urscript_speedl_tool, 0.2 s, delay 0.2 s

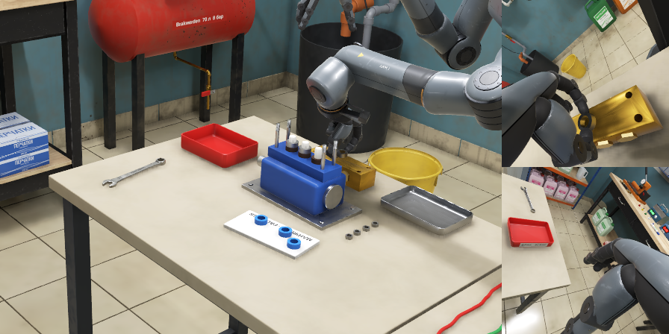R 207 525 1915, 0 100 0, -100 0 3, 96, tips 17 -13 122, 29 106 123, 6 107 125, -18 107 121. L 232 737 1648, -11 99 7, -54 -1 -84, 10, tips 17 -27 108, 25 -63 109, 6 -45 63, -13 -42 57. Base. Camera 787, 2 43 90, 100 -5 0

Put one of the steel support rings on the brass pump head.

speedl(in_tool([0.000, 0.000, 0.000, 0.00, 0.00, 0.00]), a=5) # right
rq_move(0) # right
set_thumb([0.000, 0.000, 0.000]) # right
set_index([0.000, 0.000, 0.000]) # right
set_middle([0.000, 0.000, 0.000]) # right
set_ring([0.000, 0.000, 0.000]) # right
speedl(in_tool([0.001, 0.001, 0.004, 0.00, 0.00, 0.00]), a=5) # left
rq_move(235) # left
set_thumb([0.001, 0.009, 0.006]) # left
set_index([0.005, -0.017, 0.009]) # left
set_middle([0.000, 0.000, 0.000]) # left
set_ring([-0.001, -0.007, -0.001]) # left
set_base([0.000, 0.000, 0.00])
